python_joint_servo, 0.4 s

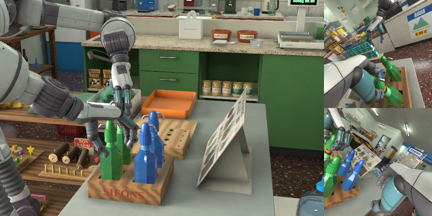R joints 41 105 -64 129 2 -9 83, 481 -446 255, 30 10 -95, 89 32 32, 49, tips 22 23 153, 30 93 154, 6 93 154. L joints 88 31 -91 121 65 -53 20, 484 -135 256, 1 -1 -100, -27 96 -1, 30, tips 22 -33 153, 34 -83 154, 9 -84 154. Torso joints 553. Camera 538 -1570 743, 6 95 -32, 100 -6 1
right.servo_j([0.723, 1.832, -1.116, 2.251, 0.041, -0.164, 1.451])
right.gripper.move(0.049)
right.move_thumb(0.022, 0.023, 0.153)
right.move_index(0.030, 0.093, 0.154)
right.move_middle(0.006, 0.093, 0.154)
left.servo_j([1.529, 0.538, -1.584, 2.103, 1.129, -0.933, 0.344])
left.gripper.move(0.030)
left.move_thumb(0.022, -0.033, 0.153)
left.move_index(0.034, -0.083, 0.154)
left.move_middle(0.009, -0.084, 0.154)
torso.move(0.553)

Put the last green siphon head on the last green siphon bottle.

right.gripper.move(0.050)
left.servo_j([1.527, 0.541, -1.592, 2.111, 1.117, -0.925, 0.313])
left.gripper.move(0.015)
left.move_thumb(0.023, -0.066, 0.141)
left.move_index(0.031, -0.067, 0.149)
left.move_middle(0.008, -0.066, 0.147)
